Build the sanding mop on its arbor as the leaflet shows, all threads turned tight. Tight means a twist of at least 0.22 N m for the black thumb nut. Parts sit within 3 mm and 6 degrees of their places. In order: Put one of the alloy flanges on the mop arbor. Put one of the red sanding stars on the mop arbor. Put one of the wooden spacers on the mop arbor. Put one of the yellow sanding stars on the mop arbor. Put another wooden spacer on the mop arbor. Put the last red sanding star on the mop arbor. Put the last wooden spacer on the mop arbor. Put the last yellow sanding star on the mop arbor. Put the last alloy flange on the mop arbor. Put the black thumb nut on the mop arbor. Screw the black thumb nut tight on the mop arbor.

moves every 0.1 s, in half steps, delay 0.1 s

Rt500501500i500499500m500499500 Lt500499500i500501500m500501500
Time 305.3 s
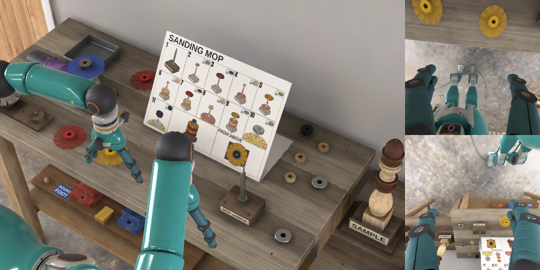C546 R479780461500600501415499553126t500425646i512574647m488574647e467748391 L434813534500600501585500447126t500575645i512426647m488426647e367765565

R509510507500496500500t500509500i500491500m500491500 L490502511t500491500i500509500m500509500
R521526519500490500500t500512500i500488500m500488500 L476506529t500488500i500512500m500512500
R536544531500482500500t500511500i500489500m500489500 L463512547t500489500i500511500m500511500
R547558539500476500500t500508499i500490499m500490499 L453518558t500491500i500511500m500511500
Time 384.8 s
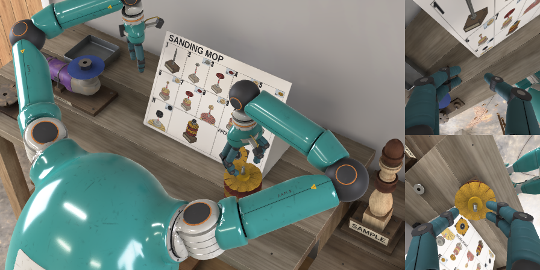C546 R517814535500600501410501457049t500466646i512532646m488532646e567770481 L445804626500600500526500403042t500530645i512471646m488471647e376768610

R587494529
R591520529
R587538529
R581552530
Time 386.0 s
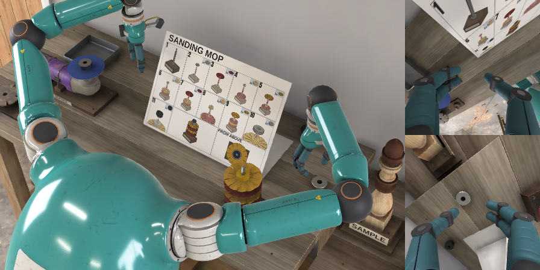C546 R565839552499600499409499458050t500466646i512533646m488533646e571785477 L445804626500600500526500403042t500530645i512471646m488471647e376768610

R525538512
R513520506
R504506501
hold
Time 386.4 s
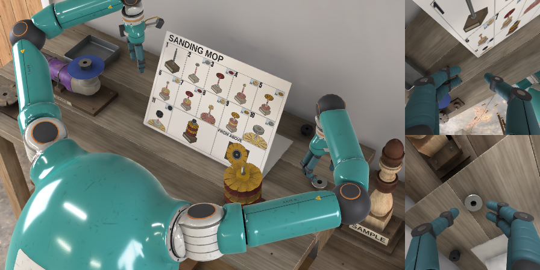C546 R571848554500600500409500458050t500466646i512533646m488533646e571789479 L445804626500600500526500403042t500530645i512471646m488471647e376768610

hold
hold
R498516500t500502500i500499500m500499500
R498532500t500507499i500496500m500495500
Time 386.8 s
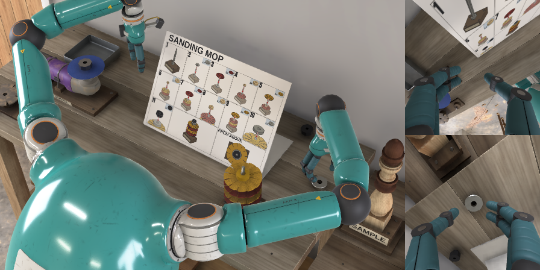C546 R571848554500600500409500458050t500466646i512533646m488533646e571789479 L445804626500600500526500403042t500530645i512471646m488471647e376768610

R500540500t500503500i500498500m500498500
R500536502500502500500t500506498i500495499m500495499
R500528502t500504500i500495500m500495500e499504504
R500520500
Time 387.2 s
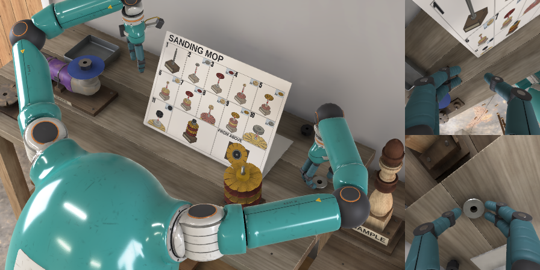C546 R571856554500600500409500459041t500472645i512529646m488529646e571792479 L445804626500600500526500403042t500530645i512471646m488471647e376768610

R500510500t500503501i500496501m500496501
Rt500499500i500501500m500501500
Rt500504499i500497499m500497499
Rt500510497i500493498m500493498
Rt500513496i500490497m500490497
Ri500491498
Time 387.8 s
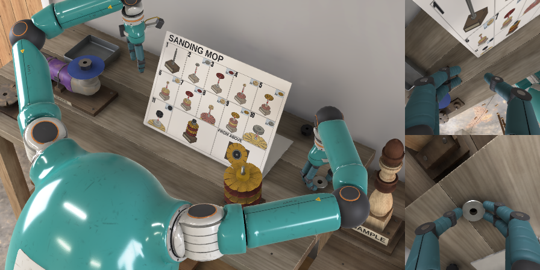C546 R571858554500600500409500459036t500474645i512526646m488527646e571792480 L445804626500600500526500403042t500530645i512471646m488471647e376768610

R498498500t500512497i500490498m500490498
R496484499i500491498
R492468499
R479450495
